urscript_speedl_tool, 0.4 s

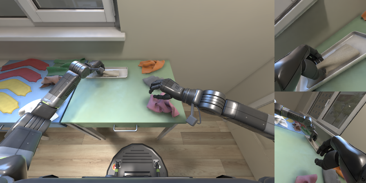R 79 388 260, -51 81 30, -62 -58 52, 14, tips 15 32 125, 21 61 125, 4 61 126, -13 62 121, -27 64 110. L -255 495 526, 8 96 28, -7 28 -96, 21, tips 15 -29 125, 21 -65 126, 4 -65 125, -13 -65 122, -28 -66 109. Base. Head 0 48. Camera 1290, 0 82 58, 100 0 0

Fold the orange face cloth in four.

speedl(in_tool([0.000, 0.000, 0.000, 0.00, 0.00, 0.00]), a=5) # right
rq_move(217) # right
set_thumb([0.000, 0.000, 0.000]) # right
set_index([0.000, 0.000, 0.000]) # right
set_middle([0.000, 0.000, 0.000]) # right
set_ring([0.000, 0.000, 0.000]) # right
set_little([0.000, 0.000, 0.000]) # right
speedl(in_tool([0.001, -0.011, -0.024, 0.00, 0.00, 0.00]), a=5) # left
rq_move(175) # left
set_thumb([0.000, 0.003, -0.001]) # left
set_index([0.000, -0.011, -0.001]) # left
set_middle([0.000, -0.014, -0.001]) # left
set_ring([0.000, -0.014, 0.000]) # left
set_little([0.001, -0.013, 0.000]) # left
set_base([0.000, 0.000, 0.000])
set_head([0.00, 0.00])
